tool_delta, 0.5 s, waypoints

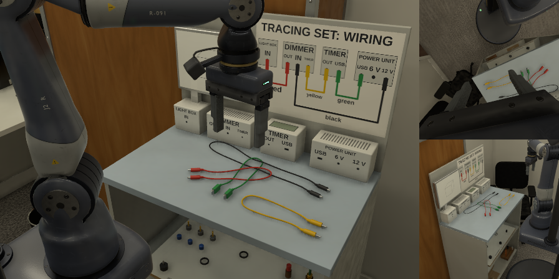R 41 337 642, 0 100 0, -74 0 67, 83. Base. Camera 663, -1 48 88, 100 3 0

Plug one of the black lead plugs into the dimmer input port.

R365501579499501568443 B500500500
